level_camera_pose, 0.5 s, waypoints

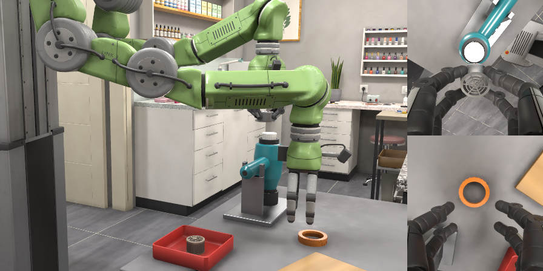R 207 298 871, 0 100 0, -27 0 -96, 58, tips 18 -37 146, 18 37 147, -18 37 147, -18 -37 146. L 160 124 1112, 0 100 0, -99 0 -12, 21, tips 19 19 146, 18 -18 146, -18 -17 146, -18 18 145. Base. Camera 364, 0 16 99, 100 -1 0
R552575468500600500473500404058t500500500i500500500m500500500r500500500 L540531528500600500401500488021t500500500i500500500m500500500r500500500 B500500500

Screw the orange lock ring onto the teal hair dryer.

R554578467501600501473501404058t500499500 L540532526505600498401504488006t499491497i504518493m504515494r504481492
